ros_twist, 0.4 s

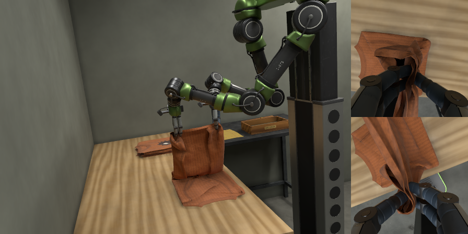R 334 -149 272, 7 12 -99, -45 -88 -14, 0, tips 0 -8 146, 12 5 147, -12 5 147. L 531 -170 270, 0 1 -100, -11 -99 -1, 0, tips 0 12 146, 12 -4 146, -12 -4 148. Base. Camera 928 1213 646, -27 -94 -20, -95 30 -12

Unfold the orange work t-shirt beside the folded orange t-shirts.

right_twist: {linear: {x: -0.012, y: -0.124, z: 0.030}, angular: {x: 0.04, y: -0.02, z: -0.10}}
right_gripper: {position: 0.000}
right_thumb: {thumb_x: 0.000, thumb_y: 0.000, thumb_z: 0.000}
right_index: {index_x: 0.000, index_y: 0.000, index_z: 0.000}
right_middle: {middle_x: 0.000, middle_y: 0.000, middle_z: 0.000}
left_twist: {linear: {x: -0.011, y: -0.125, z: 0.031}, angular: {x: 0.00, y: 0.00, z: 0.00}}
left_gripper: {position: 0.000}
left_thumb: {thumb_x: 0.000, thumb_y: 0.000, thumb_z: 0.000}
left_index: {index_x: 0.000, index_y: 0.000, index_z: 0.000}
left_middle: {middle_x: 0.000, middle_y: 0.000, middle_z: 0.000}
cmd_vel: {linear: {x: 0.000, y: 0.000}, angular: {z: 0.000}}
